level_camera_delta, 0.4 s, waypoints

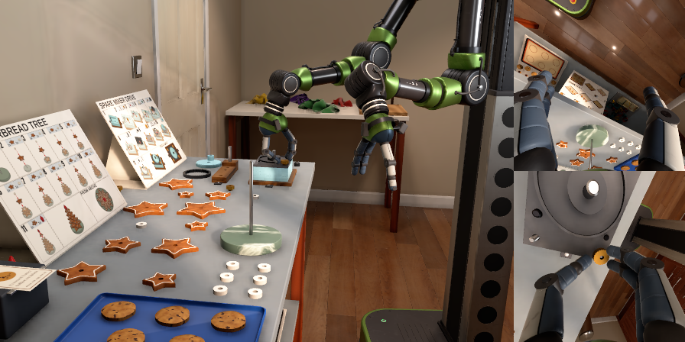R 85 362 1599, 29 95 9, 91 -30 30, 21, tips 0 -20 145, 12 19 146, -12 18 147. L 287 319 1207, 0 100 0, 35 0 -94, 126, tips 0 75 145, 12 -74 147, -12 -74 147. Base. Camera 1302, 0 25 97, 100 -1 0

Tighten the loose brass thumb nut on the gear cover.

R500501500500500500479t500507500i500492500m500492500 L500500500500500500500m500500500 B500500500
